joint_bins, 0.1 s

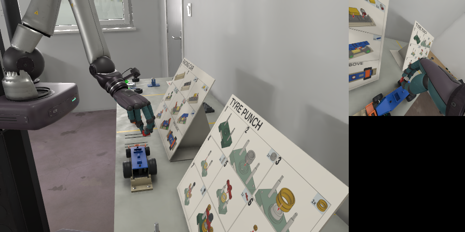R joints -38 30 -29 140 46 -33 2, 439 -27 131, 23 -12 -97, 80 -54 26, 9, tips 15 35 124, 24 59 125, 6 60 124, -10 43 56, -22 42 51. Torso joints 713. Base. Camera 666 -820 482, -16 92 -35, 99 16 -3

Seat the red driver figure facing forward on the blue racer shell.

122 130 127 123 172 127 104 0 128 128 128 128 128 128 128 128 128 128 128 128 128 128 128 128 128 128 128
